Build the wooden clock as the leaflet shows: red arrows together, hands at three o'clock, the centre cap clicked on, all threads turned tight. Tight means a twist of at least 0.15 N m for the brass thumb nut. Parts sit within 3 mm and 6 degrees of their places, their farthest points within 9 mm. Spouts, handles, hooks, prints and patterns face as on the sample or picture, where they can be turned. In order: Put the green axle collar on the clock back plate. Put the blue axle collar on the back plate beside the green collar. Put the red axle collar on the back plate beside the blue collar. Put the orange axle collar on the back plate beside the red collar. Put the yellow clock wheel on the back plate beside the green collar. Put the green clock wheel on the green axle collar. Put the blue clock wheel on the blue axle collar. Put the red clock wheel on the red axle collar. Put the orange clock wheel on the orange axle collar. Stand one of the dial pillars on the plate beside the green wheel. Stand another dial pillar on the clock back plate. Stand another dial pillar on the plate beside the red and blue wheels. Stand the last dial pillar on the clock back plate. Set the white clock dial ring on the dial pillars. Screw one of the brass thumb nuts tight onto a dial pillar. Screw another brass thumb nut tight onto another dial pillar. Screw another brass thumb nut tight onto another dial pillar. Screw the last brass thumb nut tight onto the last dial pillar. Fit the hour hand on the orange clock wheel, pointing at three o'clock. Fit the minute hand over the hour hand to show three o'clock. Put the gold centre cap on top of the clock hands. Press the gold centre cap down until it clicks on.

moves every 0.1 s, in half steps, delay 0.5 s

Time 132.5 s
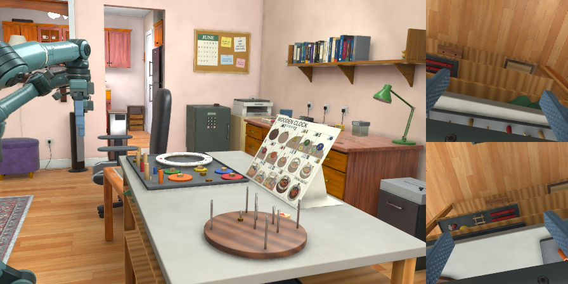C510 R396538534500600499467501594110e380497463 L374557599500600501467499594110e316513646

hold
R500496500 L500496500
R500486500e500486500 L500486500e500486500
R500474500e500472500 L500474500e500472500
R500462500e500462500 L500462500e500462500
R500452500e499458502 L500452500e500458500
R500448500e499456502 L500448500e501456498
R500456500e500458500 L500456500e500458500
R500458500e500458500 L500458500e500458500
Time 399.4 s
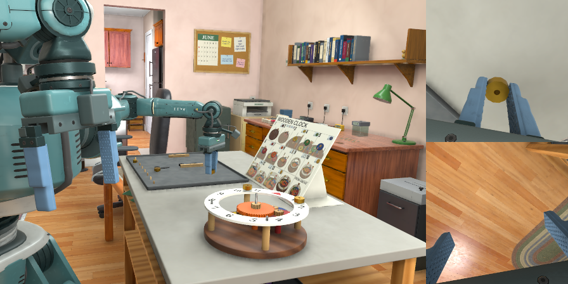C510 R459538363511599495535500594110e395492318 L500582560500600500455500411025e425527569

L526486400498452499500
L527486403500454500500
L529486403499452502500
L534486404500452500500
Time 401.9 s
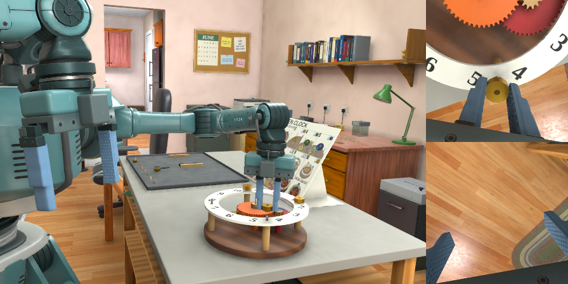C510 R459538363511599495535500594110e395492318 L532575457501600500596499472025e495534522

L500510500
L500512500
L500500500
hold
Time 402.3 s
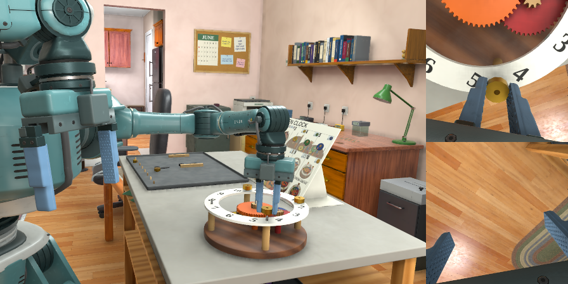C510 R459538363511599495535500594110e395492318 L532577457500600499596500472025e495534522

hold
hold
hold
hold
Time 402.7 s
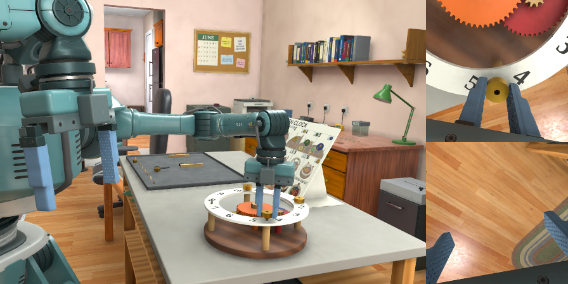C510 R459538363511599495535500594110e395492318 L532580457500600499596499472025e494535522

hold
L500494500
L500490500
L500490500
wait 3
L500502500498500499500
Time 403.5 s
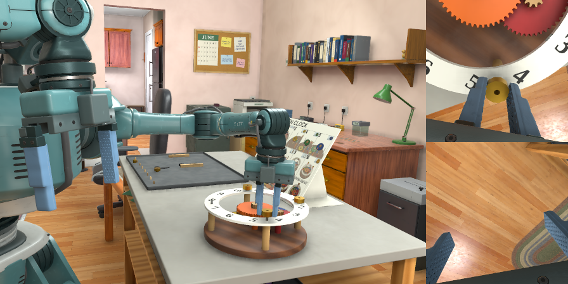C510 R459538363511599495535500594110e395492318 L532578457500600499596500472025e495535522

L500502500497500500500
L499504502497500500500
L499508502
L500510500
L500512500
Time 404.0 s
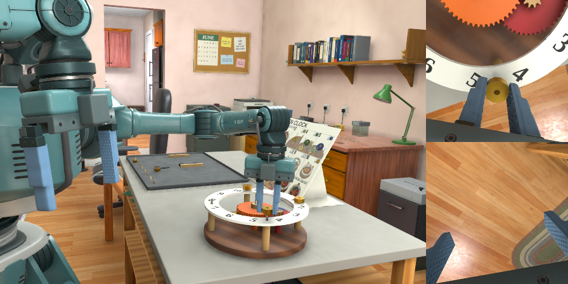C510 R459538363511599495535500594110e395492318 L532577457500600499596500472025e495535522

L500514500
L500512500
hold
L500500500
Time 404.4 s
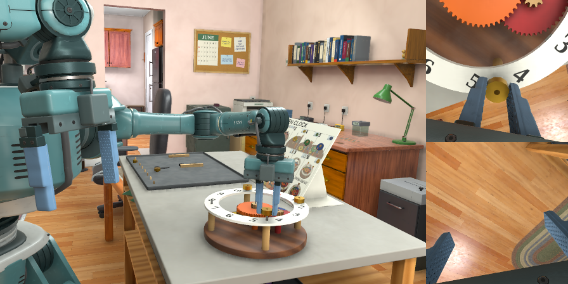C510 R459538363511599495535500594110e395492318 L532578457500600497596499472025e494535523

hold
hold
hold
hold
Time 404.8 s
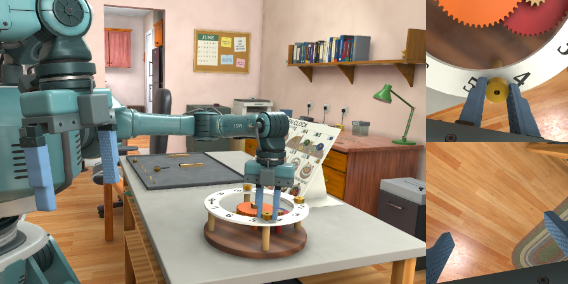C510 R459538363511599495535500594110e395492318 L533580457500600497596499472025e494536523

hold
L499500502500548500500
L500500500500596500500
L500500500500610500500
L500500500500612500500
L500500500500612500500
L500500500500612500500
L500500500500614500500
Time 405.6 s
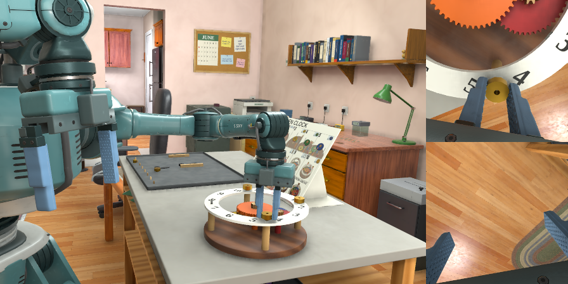C510 R459538363511599495535500594110e395492318 L533580457500600497591499458025e494536523

L500500500500614500500
L500500500500614500500
L500500500500608500500
L500500500500580500500
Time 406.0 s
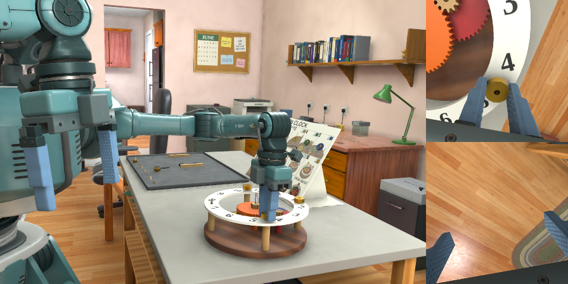C510 R459538363511599495535500594110e395492318 L533580457499600499529499404025e495536521

L500500500500554500500
L500500500500540500500
L500500500500538500500
L500500500500538500500
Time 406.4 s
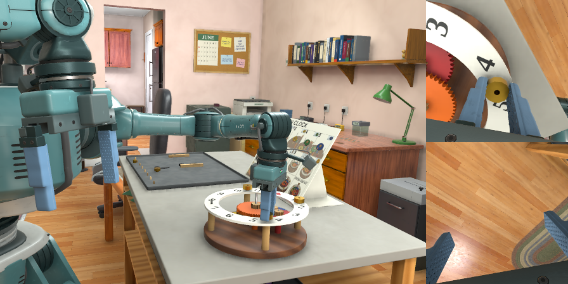C510 R459538363511599495535500594110e395492318 L533580457499600501446500416025e495536521

L500500500500542500500e501494498
L498500499500568500500
L498500499500596500500
L498500499500610500500
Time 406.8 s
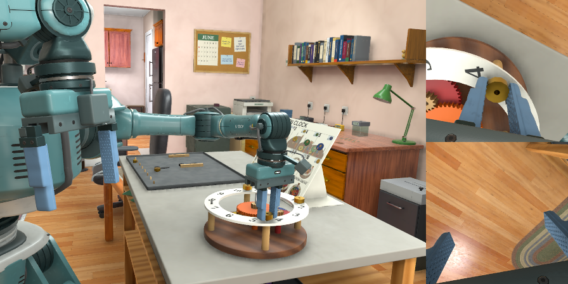C510 R459538363511599495535500594110e395492318 L533580457499600502413500450025e495536520

L498500499500612500500
L498500499500612500500
L498500499500614500500
L498500499500614500500
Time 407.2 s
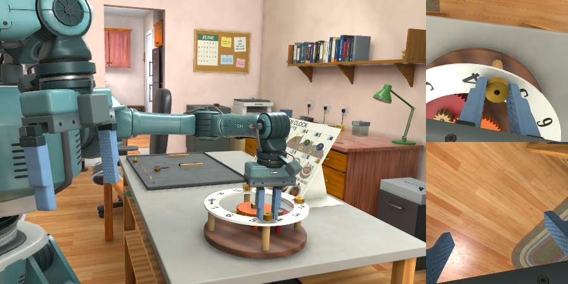C510 R459538363511599495535500594110e395492318 L533580457500600502401501487025e495535521

L498500499500612500500
L497500500500614500500e499492504
L497500500500614500500
L499500502500612500500
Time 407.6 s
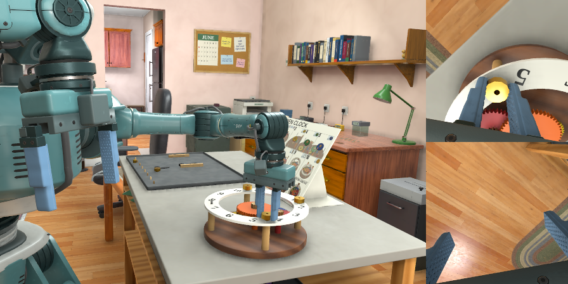C510 R459538363511599495535500594110e395492318 L533580457502600502424501565025e495535521

L499500502500606500500
L499500502500564500500
L499500502500522500500
hold
